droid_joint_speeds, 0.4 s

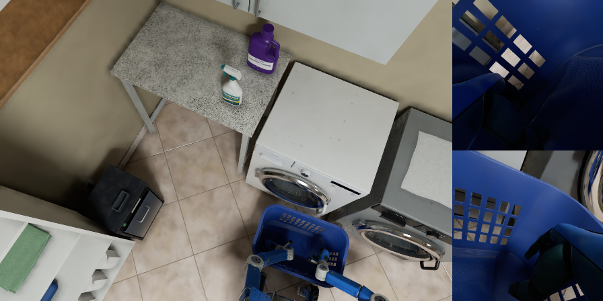R joints 49 49 -90 108 11 -72 132, 502 -149 182, 13 22 -97, 85 -53 0, 30, tips 15 16 124, 15 78 125, 7 43 74. L joints 38 13 -81 54 24 -92 148, 461 161 28, -1 10 -99, -14 -98 -10, 23, tips 15 -20 124, 15 -73 125, 6 -43 73. Torso joints 77. Base. Camera 246 414 2282, 33 11 -94, 32 -95 1

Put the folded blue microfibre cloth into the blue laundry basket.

[0.00, 0.00, 0.00, 0.00, 0.00, 0.00, 0.00, 0.69, 0.000, 0.000, 0.000, 0.000, 0.000, 0.000, 0.000, 0.000, 0.000, 0.03, 0.13, 0.04, 0.31, 0.01, -0.16, 0.01, 0.75, 0.000, 0.001, 0.002, 0.000, 0.000, 0.000, 0.000, 0.000, 0.000, 0.000, 0.000, 0.000, 0.000]
